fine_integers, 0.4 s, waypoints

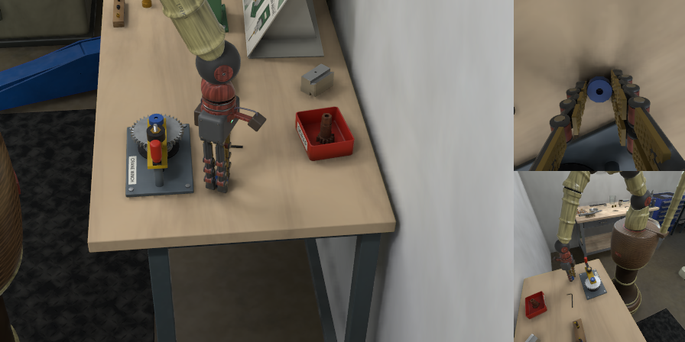R 589 -99 24, -1 0 -100, -74 -68 1, 29. Camera 69 -1293 1181, 34 67 -66, 90 -44 1
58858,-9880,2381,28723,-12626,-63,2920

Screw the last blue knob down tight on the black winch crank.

53678,-4883,14090,30185,-8396,-59,2107
